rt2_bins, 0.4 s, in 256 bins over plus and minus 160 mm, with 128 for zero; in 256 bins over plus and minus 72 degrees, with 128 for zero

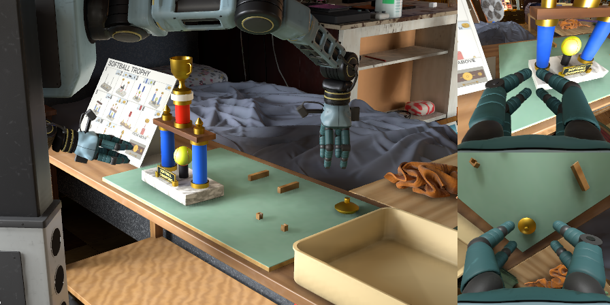R 212 -681 138, 0 2 -100, 100 7 0, 57, tips 19 -37 131, 19 37 131, -19 37 131, -19 -37 131. L 356 -150 95, 39 -86 -31, -91 -41 0, 5, tips 19 11 131, 19 -11 131, -19 -11 131, -19 12 131. Base. Camera -1317 -537 654, 95 6 -31, 7 -100 0

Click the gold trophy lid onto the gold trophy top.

0 121 102 102 128 128 141 124 128 128 128 128 128 128 128 128 128 128 128 128 128 128 128 128 128 128 243 128 128 128 128 128 128 128 128 128 128 128 128 128 128 128
